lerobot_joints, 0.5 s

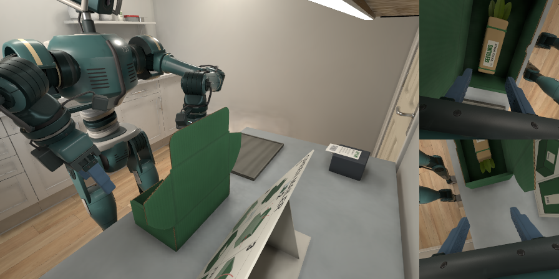R joints 71 63 -58 98 98 -95 -54, 461 -296 254, 2 31 -95, 100 -1 1, 72. L joints 75 13 -75 84 76 -97 -21, 476 -3 179, 0 -6 -100, -100 -1 0, 58. Torso joints 486. Base. Camera 853 -456 517, -52 73 -45, 82 58 -1
{"right_j1.pos": 71.4, "right_j2.pos": 62.8, "right_j3.pos": -58.1, "right_j4.pos": 98.2, "right_j5.pos": 98.4, "right_j6.pos": -95.1, "right_j7.pos": -54.4, "right_grip.pos": 65, "left_j1.pos": 75.5, "left_j2.pos": 12.6, "left_j3.pos": -74.7, "left_j4.pos": 84.2, "left_j5.pos": 75.6, "left_j6.pos": -97.0, "left_j7.pos": -20.9, "left_grip.pos": 53, "t1.pos": 485.8, "forward.pos": 0.0, "left.pos": 0.0, "turn_left.pos": 0.0}

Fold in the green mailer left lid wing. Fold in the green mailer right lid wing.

{"right_j1.pos": 77.8, "right_j2.pos": 49.7, "right_j3.pos": -59.3, "right_j4.pos": 84.4, "right_j5.pos": 94.6, "right_j6.pos": -99.4, "right_j7.pos": -54.7, "right_grip.pos": 37, "left_j1.pos": 77.8, "left_j2.pos": 29.6, "left_j3.pos": -65.6, "left_j4.pos": 94.7, "left_j5.pos": 85.6, "left_j6.pos": -99.1, "left_j7.pos": -27.0, "left_grip.pos": 48, "t1.pos": 484.8, "forward.pos": -0.2, "left.pos": 0.1, "turn_left.pos": 0.0}
